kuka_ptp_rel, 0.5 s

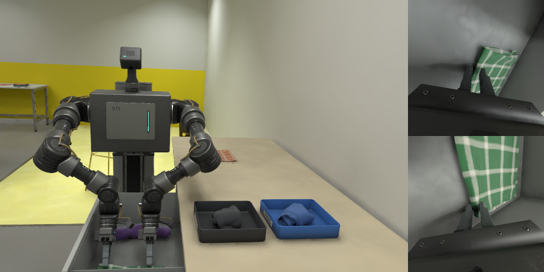R joints 76 3 -125 94 -56 -49 -88, 519 -64 654, 55 -1 -84, 84 -2 55, 18. L joints 76 9 -123 97 -52 -51 82, 523 92 655, 54 -1 -84, 84 -2 54, 17. Torso joints 660. Base. Camera 1629 101 1385, -96 15 -22, 14 99 5

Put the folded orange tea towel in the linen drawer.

R: PTP_REL {A1 1.16, A2 -0.16, A3 2.67, A4 5.32, A5 -8.34, A6 1.55, A7 7.43}
R: GRIP(21.5)
L: PTP_REL {A1 1.51, A2 0.10, A3 1.89, A4 5.80, A5 -7.96, A6 1.03, A7 7.95}
L: GRIP(19.9)
